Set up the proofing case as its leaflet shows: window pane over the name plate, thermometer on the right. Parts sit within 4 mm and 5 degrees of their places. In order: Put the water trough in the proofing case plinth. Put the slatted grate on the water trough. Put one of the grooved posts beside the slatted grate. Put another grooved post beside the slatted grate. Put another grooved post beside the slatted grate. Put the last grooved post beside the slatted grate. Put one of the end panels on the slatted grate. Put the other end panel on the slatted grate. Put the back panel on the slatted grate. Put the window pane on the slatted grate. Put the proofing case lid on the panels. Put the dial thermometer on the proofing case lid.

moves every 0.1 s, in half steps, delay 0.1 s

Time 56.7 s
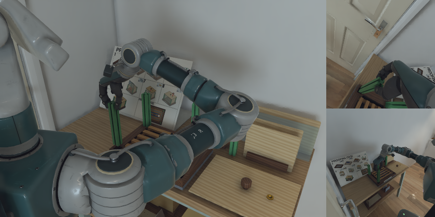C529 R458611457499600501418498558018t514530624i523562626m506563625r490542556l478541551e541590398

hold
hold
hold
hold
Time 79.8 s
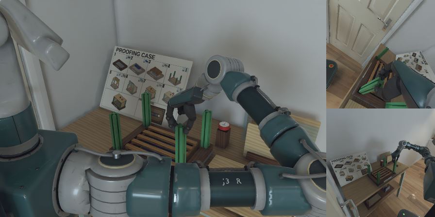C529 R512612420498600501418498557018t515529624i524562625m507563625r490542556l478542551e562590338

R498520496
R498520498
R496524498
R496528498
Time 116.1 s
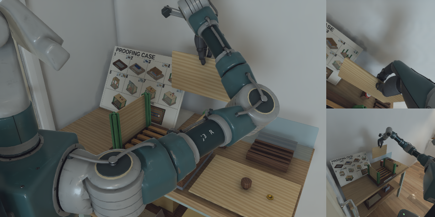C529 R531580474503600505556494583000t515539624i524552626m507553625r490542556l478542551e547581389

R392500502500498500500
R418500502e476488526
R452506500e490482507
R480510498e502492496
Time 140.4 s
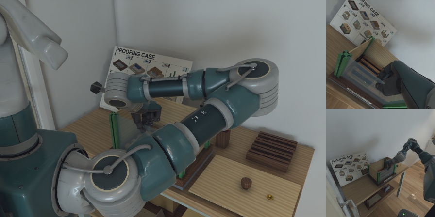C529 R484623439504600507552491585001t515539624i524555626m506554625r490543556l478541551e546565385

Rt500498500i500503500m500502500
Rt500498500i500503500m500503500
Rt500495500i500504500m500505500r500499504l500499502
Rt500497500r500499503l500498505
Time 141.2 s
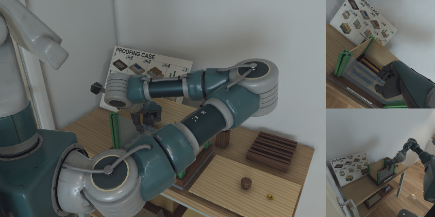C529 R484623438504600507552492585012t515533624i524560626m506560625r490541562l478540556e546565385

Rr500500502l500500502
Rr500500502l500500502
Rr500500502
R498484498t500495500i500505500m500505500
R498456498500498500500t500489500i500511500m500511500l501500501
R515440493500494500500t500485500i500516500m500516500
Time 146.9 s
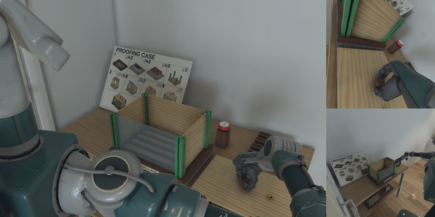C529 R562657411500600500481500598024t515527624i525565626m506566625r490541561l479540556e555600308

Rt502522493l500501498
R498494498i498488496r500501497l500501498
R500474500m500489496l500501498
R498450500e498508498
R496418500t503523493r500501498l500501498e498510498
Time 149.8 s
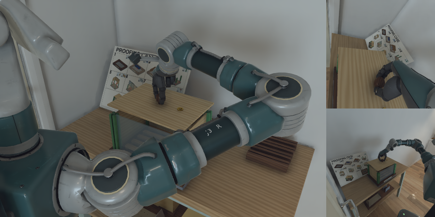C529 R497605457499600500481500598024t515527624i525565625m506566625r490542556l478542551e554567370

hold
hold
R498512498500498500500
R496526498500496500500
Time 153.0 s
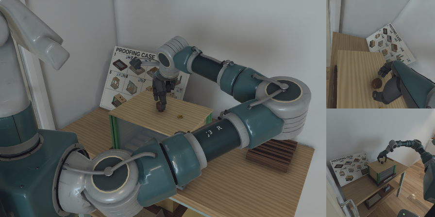C529 R498607457500600500480500598051t515514625i524580626m506580626r490540565l479539559e555569370

R592464521500532500500e506494477
R614488525500536500500e508506479
R621508529500536500500e509514483
R623518531502536498500e507516489
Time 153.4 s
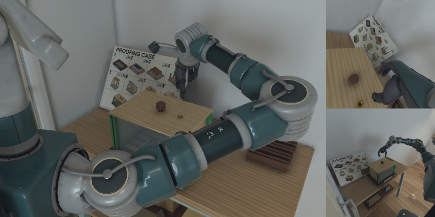C529 R518601462499600499503501600056t515511625i524582626m506582625r490540565l479539559e555567366

R619530529502536498500e506516496
R612544525500536498500
R602564522500538498500
R586584519502536498500
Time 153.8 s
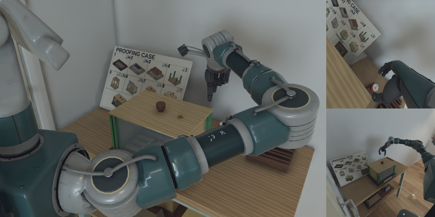C529 R543609468498600499529501596056t515511625i524582626m506582625r490540565l479539559e557570365

R563590513502532498500
R537588507500528498500e499520514
R516574505500522498500e497514516
R504556502502516498500e499512510
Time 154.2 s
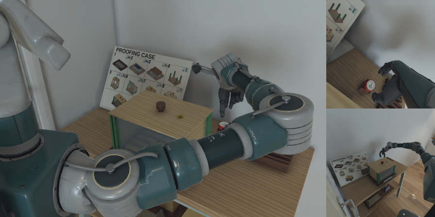C529 R556627471499600499550501586056t515511625i524582626m506582625r490540565l479539559e557575367

R500534498502510500500
hold
R498502498
hold
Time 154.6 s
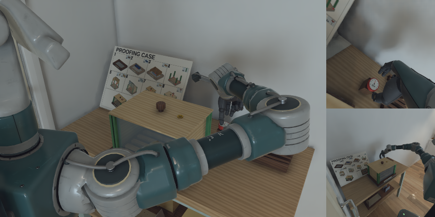C529 R556634471499600500556501583056t515511625i524582626m506582625r490540565l479539559e557577369

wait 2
R496508498
R496520500
R496530500
R496532500
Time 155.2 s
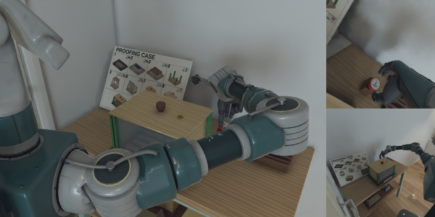C529 R556637472499600500556501583056t515511625i524582626m506582625r490540565l479539559e557578369

R496528498
R496520498
R498508498
R498502498
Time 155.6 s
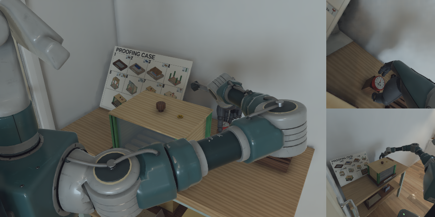C529 R556642472499600500556501583056t515511625i524582626m506582625r490540565l479539559e557580370

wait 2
Rt500504500i500497500m500497500
Rt500506500i500495500m500495500
Ri500495500m500495500
Rt500505500i500495500m500495500
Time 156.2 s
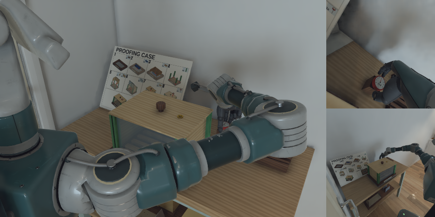C529 R556642472499600500556501583048t515515625i524579626m506579626r490540565l479539559e557580370

Rt500504500i500495500m500495500
Rt500504500i500494500m500495500
Rt500504500i500494500m500495500
Rt500500499i500494500m500494500
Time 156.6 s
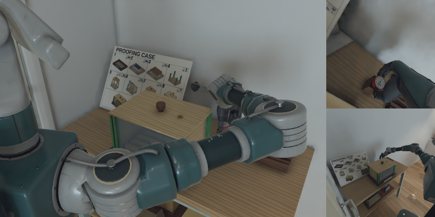C529 R556642472499600500556501583038t515519625i524573626m506573626r490540565l479539559e557580370

Rt500505499i500498499m500498499
Rt501513498i499496499m500497498r500500498l500501498
Rt501520496i499494498m500494497r500500497l501500497
Ri499492498l501501497
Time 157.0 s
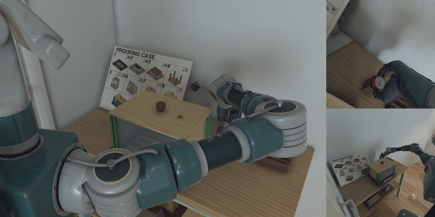C529 R556642472499600500556501583036t515520624i524571625m506572625r490540564l478539558e557580370

Ri499490498m500491498r500500497l501501497
Rr500500497
Rt502517496l500500498
Rr500500497l500500498
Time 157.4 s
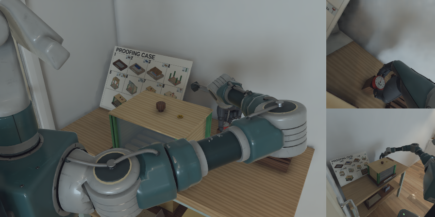C529 R556642472499600500556501583035t515521624i524571625m507572625r491540560l479540554e557580370

hold
R498494498
R498476498r499501498l500501498
R498454498
R498426498
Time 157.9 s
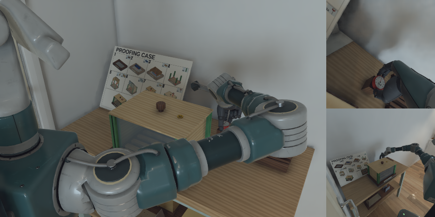C529 R556641472499600500556501583035t515521624i524571625m507571625r490540558l479540552e557580370

R498404498500502498500r500501499l500501499e496468498
R494386498e494462496
R488374495e492460499
R473374486r500502499e492460497
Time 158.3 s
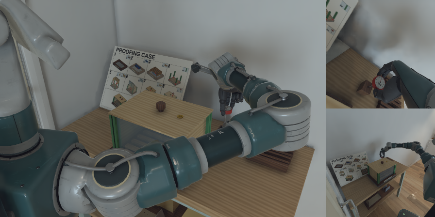C529 R556622472500600500556500583035t515521624i524571625m507571625r490541556l478542551e556574369

R456380473e491458493
R433398461
R414414451
R399438442
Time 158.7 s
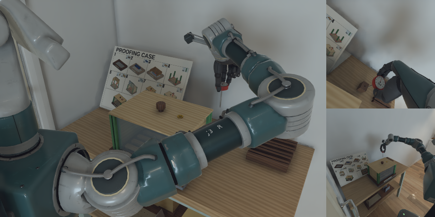C529 R547598466499600500556500583035t515521624i524571625m507571625r490543556l478542550e555565367

R391458436
R391476436e495478490
R395488440e494478494
R414506451e494486500
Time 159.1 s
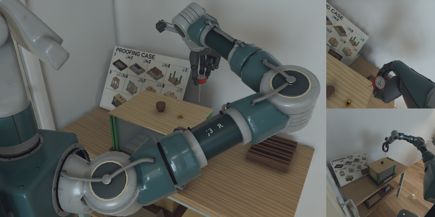C529 R526588454500600501556499583035t515521624i524571625m507571625r490543556l478542550e554560364

R439518465
R468524480
R487524493
R496514498
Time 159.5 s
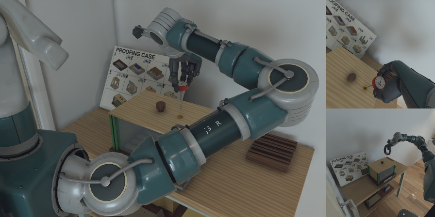C529 R513590446500600500556500583035t515521624i524571625m507571625r490543556l478542550e553558365

hold
hold
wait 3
R496504498
R496512498
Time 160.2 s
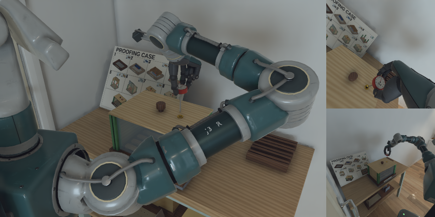C529 R513592446500600500556500583035t515521624i524571625m507571625r490543556l478542550e553559365

R498518498
R498522498
R498532498
R496546498
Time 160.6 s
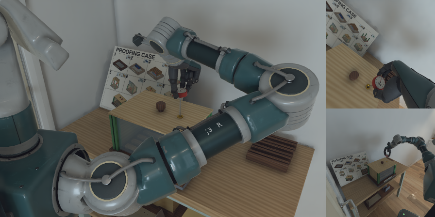C529 R513596446500600500556500583035t515521624i524571625m507571625r490543556l478542550e554561365

R496560498
R498566496e510522495
R498556496
R496538496
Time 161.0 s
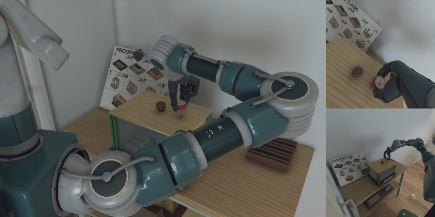C529 R513608446500600500556500583035t515521624i524571625m507571625r490543556l478542550e555565365

R496520498500498500500
hold
hold
hold
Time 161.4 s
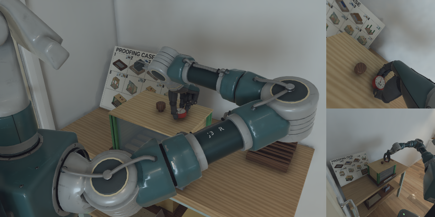C529 R513613446500600500556500583035t515521624i524571625m507572625r490543556l478542550e556567365

hold
Rt501509499i499495499m500495499
Rt501500500i500499500m500499500
Rt500499500i500501500m500501500
Rt500499500i500502500m500502500
Rt500499500i500502500m500502500
Rt500497500i500503500m500503500
Rt500494500i500507500m500507500r500498504l500499503
Rt500495500m500505500
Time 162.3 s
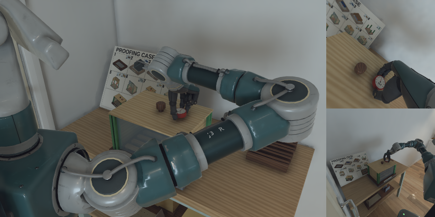C529 R513613446500600500556500583043t516518624i525575626m507575626r490543556l478542551e556567365

Ri499504500r500498507l501498506
Ri499501500l500499503
hold
Rr500500502l500500502
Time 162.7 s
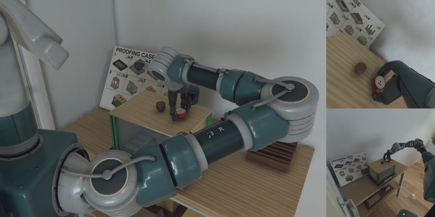C529 R513613446500600500556500583051t515514624i524580626m507580626r490541563l478540556e556567365

Rr500500502
Rr500500502
Rr500500502l500500502
R498482498
R498452498
R510420497l501499501
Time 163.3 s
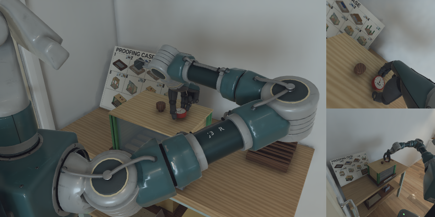C529 R513611446500600500556500583051t516514624i524580626m507580626r490540566l478540559e556566365

R527400492e500478474
R557402484500502500500e507488457
R586420477e516508445
R602446474
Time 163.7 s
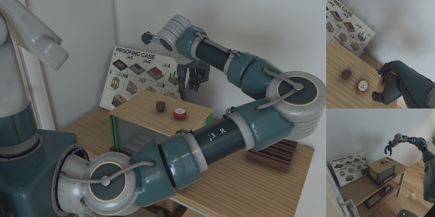C529 R521591444500600500556500583051t516514624i524580626m507580626r490540566l479539560e556562360

R600470474
R581486480
R557492485
R531496490
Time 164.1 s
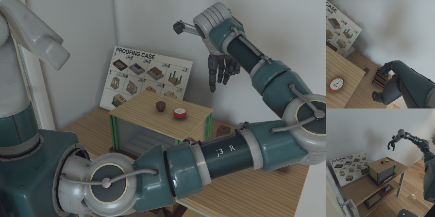C529 R541586439499600500556501583051t516514624i524580626m507580626r490540566l479539560e559568350

R512498495
hold
hold
hold
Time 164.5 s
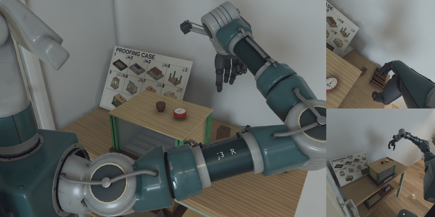C529 R544585439499600500556500583051t516514624i524580626m507580626r490540566l479539560e560570348

hold
hold
hold
hold
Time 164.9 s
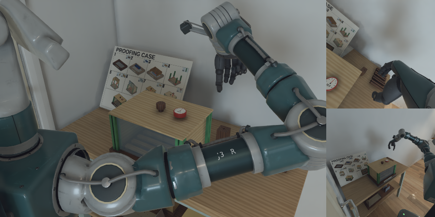C529 R544586439499600500556500583051t516514624i524580626m507580626r490540566l479539560e560570348

hold
hold
hold
hold
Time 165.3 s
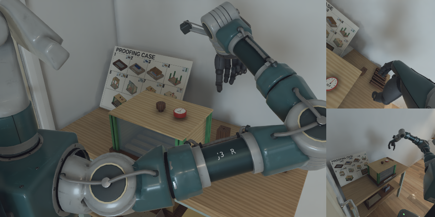C529 R544586439499600500556500583051t516514624i524580626m507580626r490540566l479539560e560570348

done
